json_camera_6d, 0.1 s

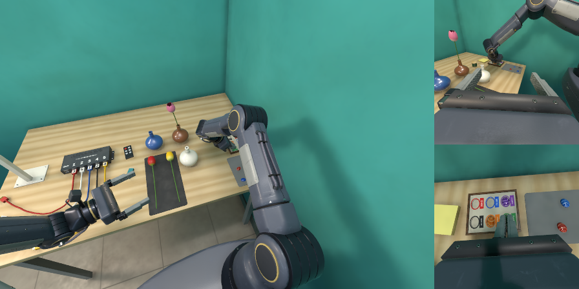R 82 7 979, 61 33 72, 34 72 -61, 4. L -257 140 611, 79 -40 47, 61 60 -52, 110. Camera 775, 0 -65 -76
{"right": {"position": [0.082, 0.007, 0.979], "rotation": [0.720, -0.613, -0.325, 0.336, 0.718, -0.610], "gripper": 0.004}, "left": {"position": [-0.257, 0.140, 0.611], "rotation": [0.077, -0.691, -0.719, 0.609, 0.604, -0.515], "gripper": 0.110}}

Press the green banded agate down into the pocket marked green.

{"right": {"position": [0.083, 0.003, 0.972], "rotation": [0.719, -0.616, -0.322, 0.340, 0.715, -0.610], "gripper": 0.007}, "left": {"position": [-0.257, 0.140, 0.611], "rotation": [0.078, -0.691, -0.719, 0.609, 0.604, -0.514], "gripper": 0.110}}
